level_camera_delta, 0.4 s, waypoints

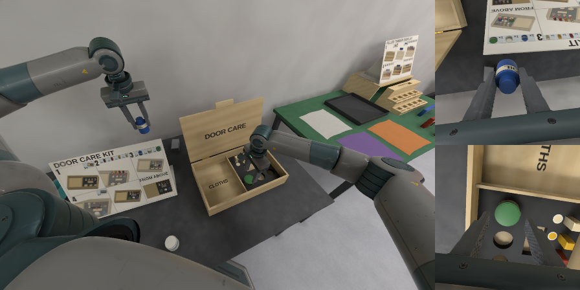R 162 658 397, 0 100 0, -40 0 92, 62. L -303 403 474, -5 99 12, -92 0 -39, 39. Base. Head 22 48. Camera 752, 0 75 67, 100 0 0

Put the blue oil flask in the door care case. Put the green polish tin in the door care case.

R487469480498500505500 L500500500500500500495 B500500500 E500500
